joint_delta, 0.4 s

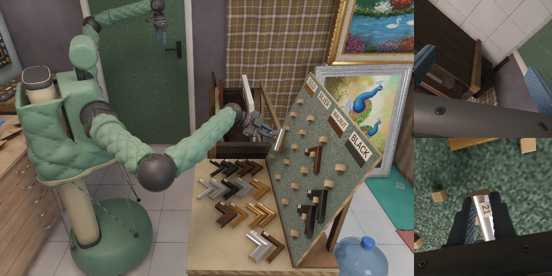R joints -27 99 29 120 40 -66 124, 742 -611 1013, 75 -42 -50, 66 44 61, 20. L joints 150 60 -120 108 123 -104 45, 609 376 1240, 0 0 -100, 0 100 0, 110. Torso joints 512. Base. Camera -27 -1444 1689, 40 75 -54, 88 -47 -1

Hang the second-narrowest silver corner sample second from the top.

R490505504437376574531480 B500500500
